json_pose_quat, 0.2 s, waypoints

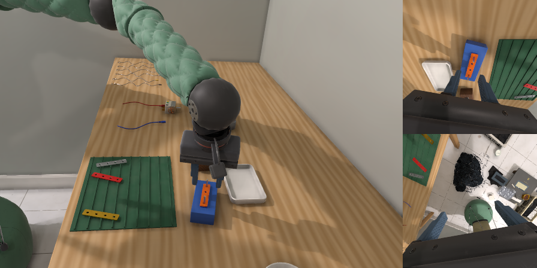R 642 18 268, 0 0 -100, 0 -100 0, 110. L 1038 338 73, -15 21 -97, -81 -59 0, 40. Camera 1376 -110 498, -55 68 -49, 74 66 8
{"right": {"position": [0.642, 0.018, 0.268], "rotation": [0.001, 1.000, 0.000, -0.001], "gripper": 0.110}, "left": {"position": [1.038, 0.338, 0.073], "rotation": [0.059, -0.883, 0.452, 0.117], "gripper": 0.040}}

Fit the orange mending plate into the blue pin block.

{"right": {"position": [0.641, 0.018, 0.268]}, "left": {"position": [1.027, 0.337, 0.117], "rotation": [0.059, -0.883, 0.451, 0.118]}}
